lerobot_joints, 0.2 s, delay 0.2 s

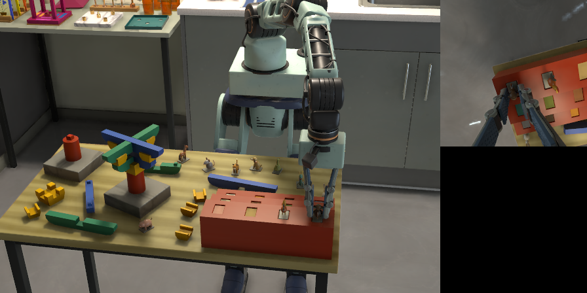R joints -26 65 -22 45 21 74 10, 679 202 117, 0 0 -100, -1 -100 0, 21. Torso joints 344. Base. Camera 1847 224 927, -85 -18 -49, -19 98 -3
{"j1.pos": -25.7, "j2.pos": 64.6, "j3.pos": -22.4, "j4.pos": 44.7, "j5.pos": 20.8, "j6.pos": 73.6, "j7.pos": 10.0, "grip.pos": 15, "t1.pos": 344.4, "forward.pos": 0.0, "left.pos": 0.0, "turn_left.pos": 0.0}

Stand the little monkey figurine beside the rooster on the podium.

{"j1.pos": -25.7, "j2.pos": 64.6, "j3.pos": -22.4, "j4.pos": 44.7, "j5.pos": 20.8, "j6.pos": 73.6, "j7.pos": 10.0, "grip.pos": 26, "t1.pos": 344.4, "forward.pos": -0.1, "left.pos": 0.1, "turn_left.pos": 0.0}
